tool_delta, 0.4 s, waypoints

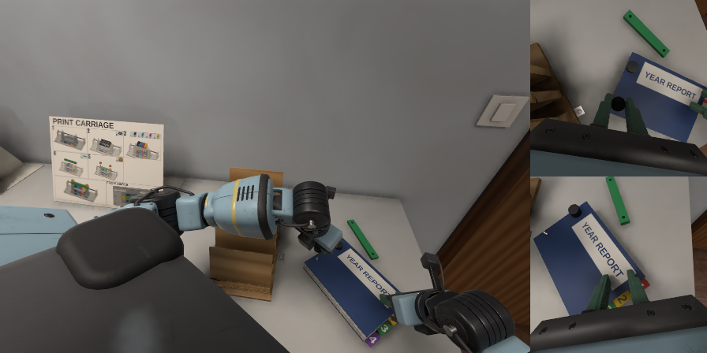R 298 573 267, -8 84 54, 99 1 14, 30. L 141 529 382, 26 94 24, 68 0 -73, 24. Base. Head 40 38. Camera 620, 0 62 78, 100 0 0

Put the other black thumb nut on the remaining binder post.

R498500502500499500501 L492502522500500500476 B500500500
